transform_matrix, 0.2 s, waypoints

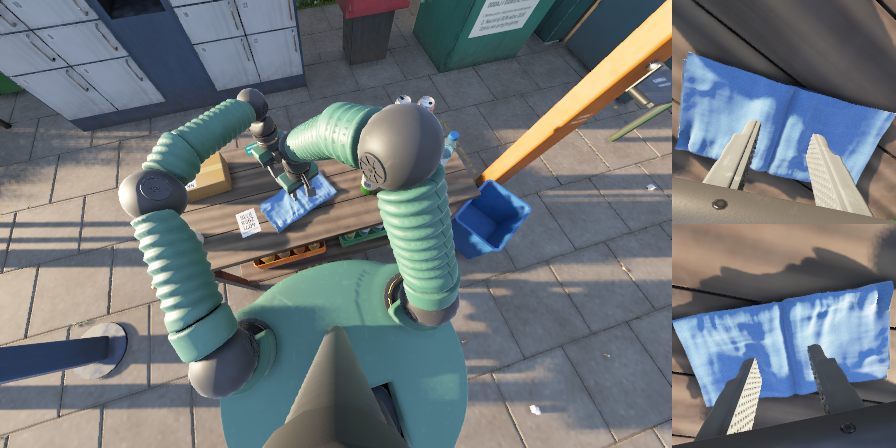R 480 -5 933, 14 6 -99, -42 91 0, 45. L 559 34 934, -14 -7 -99, 43 -90 0, 44. Base. Camera 88 -15 1600, 35 -10 -93, -28 -96 0
right matrix: -0.896 -0.422 0.140 0.480 -0.417 0.907 0.063 -0.005 -0.153 -0.002 -0.988 0.933; gripper: 0.045
left matrix: 0.892 0.429 -0.142 0.559 0.424 -0.903 -0.067 0.034 -0.157 -0.001 -0.988 0.934; gripper: 0.044
base: 0.000 0.000 0.000

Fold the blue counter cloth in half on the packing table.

right matrix: -0.903 -0.406 0.142 0.478 -0.400 0.914 0.069 -0.004 -0.158 0.005 -0.987 0.905
left matrix: 0.904 0.405 -0.137 0.558 0.400 -0.914 -0.066 0.032 -0.152 0.005 -0.988 0.906
